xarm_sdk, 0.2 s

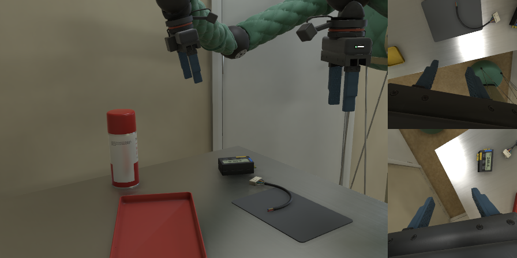R 883 71 1077, -22 1 -98, 8 100 -1, 74. L 742 468 1064, 0 0 -100, -31 -95 0, 54. Camera 1300 1070 1226, -37 -89 -26, -92 39 -2
right.set_servo_cartesian([883.2, 70.8, 1077.0, -179.6, -12.7, 175.2])
right.set_gripper_position(572)
left.set_servo_cartesian([742.4, 467.6, 1064.4, -179.9, 0.1, -18.2])
left.set_gripper_position(419)

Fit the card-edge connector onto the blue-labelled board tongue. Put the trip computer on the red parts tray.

right.set_servo_cartesian([879.4, 97.5, 1080.7, -179.9, -18.9, 172.8])
left.set_servo_cartesian([759.9, 433.6, 1066.2, -180.0, 0.2, -27.2])
